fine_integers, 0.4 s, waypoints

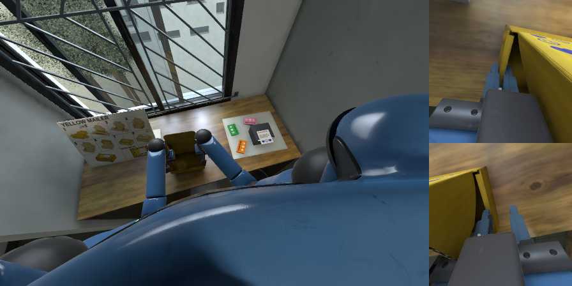R 402 -68 73, 2 1 -100, -13 -99 -1, 32. L 433 139 48, 1 1 -100, -14 -99 -1, 9. Base. Camera 83 -20 865, 43 -14 -89, -31 -95 0
40156,-6767,7294,-31249,2038,-229,3179,43307,13850,4788,-31278,2126,-76,919,0,0,0

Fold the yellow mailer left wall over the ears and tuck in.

40188,-6829,6689,-31274,2030,-68,3186,43497,13788,3388,-31337,2101,-4,649,9,-14,-7
